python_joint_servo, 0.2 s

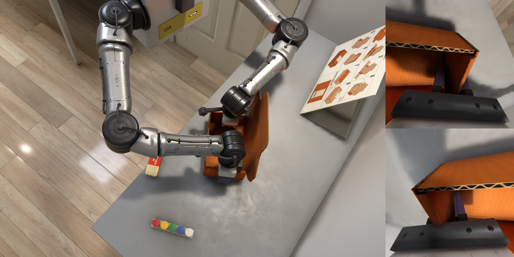R joints 79 39 -89 90 70 -86 10, 598 -236 879, 13 -15 -98, -66 73 -20, 19. L joints 82 3 -94 88 88 -94 127, 452 -74 889, -11 13 -99, -66 73 17, 20. Torso joints 287. Base. Camera 758 -595 1893, -32 35 -88, 66 75 6
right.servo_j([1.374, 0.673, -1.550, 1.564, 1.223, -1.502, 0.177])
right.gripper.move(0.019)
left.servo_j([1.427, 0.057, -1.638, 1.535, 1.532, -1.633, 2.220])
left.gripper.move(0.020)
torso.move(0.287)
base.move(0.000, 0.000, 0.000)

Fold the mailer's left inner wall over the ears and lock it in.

right.servo_j([1.355, 0.677, -1.563, 1.577, 1.199, -1.482, 0.195])
right.gripper.move(0.014)
left.servo_j([1.408, 0.052, -1.651, 1.526, 1.528, -1.629, 2.210])
left.gripper.move(0.015)
torso.move(0.285)
